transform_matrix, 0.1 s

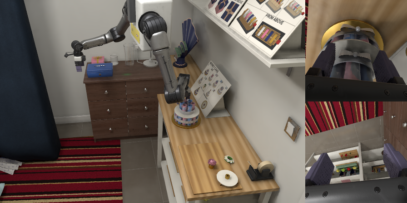R 432 -447 241, 0 0 -100, -24 -97 0, 94. L -225 61 121, 0 0 -100, -100 -9 0, 72. Base. Camera 435 1455 1098, -25 -80 -54, -95 30 0
right matrix: 0.971 -0.239 0.004 0.432 -0.239 -0.971 0.002 -0.447 0.003 -0.003 -1.000 0.241; gripper: 0.094
left matrix: 0.088 -0.996 0.004 -0.225 -0.996 -0.088 -0.001 0.061 0.002 -0.004 -1.000 0.121; gripper: 0.072
base: 0.000 0.000 0.000

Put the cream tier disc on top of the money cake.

right matrix: 0.971 -0.239 0.004 0.432 -0.239 -0.971 0.003 -0.446 0.003 -0.003 -1.000 0.241
left matrix: 0.141 -0.990 0.004 -0.226 -0.990 -0.141 -0.001 0.068 0.001 -0.004 -1.000 0.171
